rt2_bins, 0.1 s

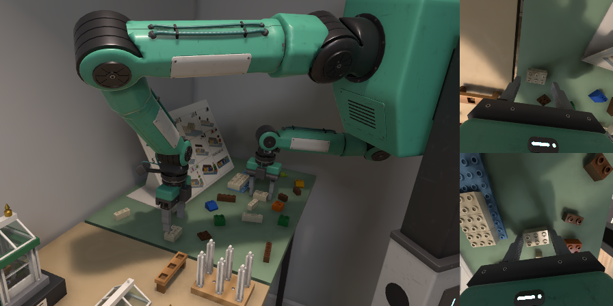R 421 154 19, 0 -1 -100, -68 -73 0, 58. L 289 493 54, 0 -1 -100, 73 -68 0, 66. Base. Camera -521 694 608, 85 -37 -38, -37 -93 7

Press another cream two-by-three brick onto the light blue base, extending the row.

0 128 128 128 128 128 128 170 128 128 128 128 128 128 103 128 128 128
